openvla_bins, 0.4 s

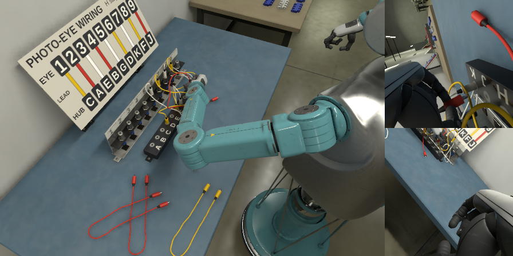R 601 -329 1136, 0 60 80, -97 -20 15, 14, tips 17 26 106, 17 67 108, 6 44 74. L -17 -202 1173, -59 -21 78, -71 60 -38, 1, tips 19 -35 105, 19 -57 107, 6 -45 63. Base. Camera 909, 0 -60 -80

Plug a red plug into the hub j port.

128 128 128 128 128 128 37 128 128 128 128 128 128 128 128 128 125 133 139 129 128 129 0 126 135 134 126 122 134 129 127 127 128 128 128
